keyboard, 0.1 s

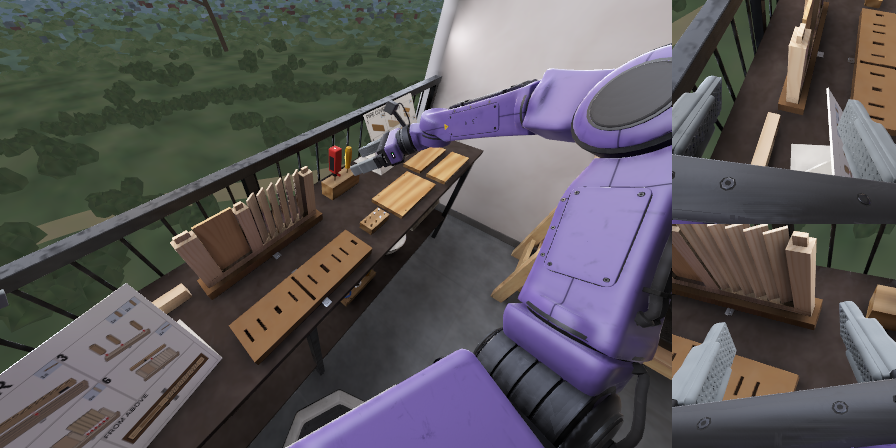R 69 345 565, -78 57 27, 31 -3 95, 84. L -538 305 166, 43 49 76, 82 15 -56, 94. Base. Camera 1484, 0 73 68, 100 0 0

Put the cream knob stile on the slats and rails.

-
